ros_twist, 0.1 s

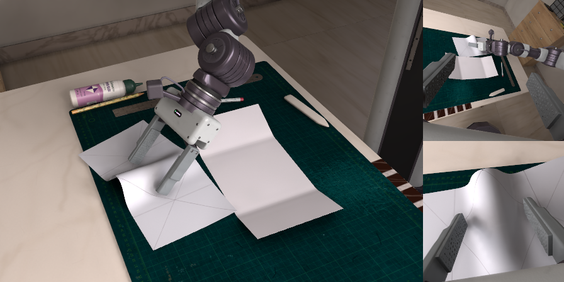R 592 -451 17, 59 -40 -70, -56 -83 0, 81. L 492 11 388, 12 -91 -40, -92 -25 30, 104. Camera 1102 -154 583, -71 -26 -65, -33 94 -1

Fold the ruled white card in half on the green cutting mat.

right_twist: {linear: {x: 0.003, y: -0.002, z: -0.005}, angular: {x: 0.04, y: -0.01, z: 0.04}}
right_gripper: {position: 0.073}
left_twist: {linear: {x: 0.000, y: 0.000, z: 0.000}, angular: {x: 0.00, y: 0.00, z: 0.00}}
left_gripper: {position: 0.104}
